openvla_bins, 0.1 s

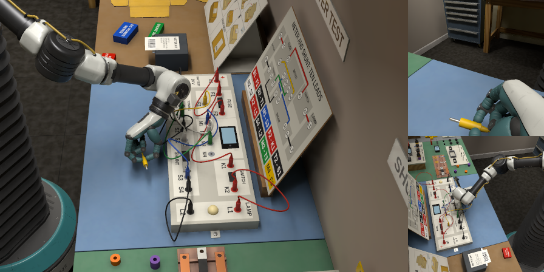R -161 74 1475, 9 98 15, -98 12 -19, 0, tips 17 35 106, 19 56 108, 7 44 64, -10 42 57, -22 41 52. Base. Camera 1131, 3 -72 -69

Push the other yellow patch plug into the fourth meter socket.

129 121 122 123 140 135 0 128 128 128 128 128 128 128 128 128 127 129 127 128 128 128 128 128 128
